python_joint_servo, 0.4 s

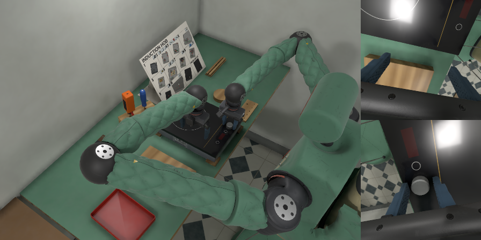R joints 86 53 -91 141 -95 89 -8, 483 -157 90, 0 0 -100, 99 10 0, 45. L joints 114 35 -108 130 -77 75 6, 544 41 180, 0 0 -100, -99 -11 0, 109. Torso joints 586. Base. Camera 1 787 1289, 42 -51 -75, -76 -64 0
right.servo_j([1.508, 0.928, -1.591, 2.469, -1.653, 1.560, -0.131])
right.gripper.move(0.045)
left.servo_j([1.992, 0.616, -1.885, 2.267, -1.349, 1.308, 0.109])
left.gripper.move(0.109)
torso.move(0.586)
base.move(0.000, 0.000, 0.000)

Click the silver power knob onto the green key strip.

right.servo_j([1.532, 0.926, -1.566, 2.471, -1.613, 1.578, -0.128])
left.servo_j([1.992, 0.617, -1.885, 2.269, -1.350, 1.308, 0.111])
